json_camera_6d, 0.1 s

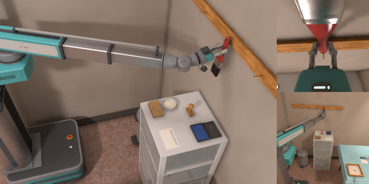R 396 -203 1257, 93 -37 0, -28 -70 66, 26. Camera 1455, 1 -69 -73
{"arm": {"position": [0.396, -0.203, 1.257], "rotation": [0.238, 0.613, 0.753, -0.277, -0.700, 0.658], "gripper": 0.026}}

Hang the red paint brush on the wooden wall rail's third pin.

{"arm": {"position": [0.396, -0.203, 1.258], "rotation": [0.237, 0.614, 0.753, -0.277, -0.700, 0.658], "gripper": 0.052}}
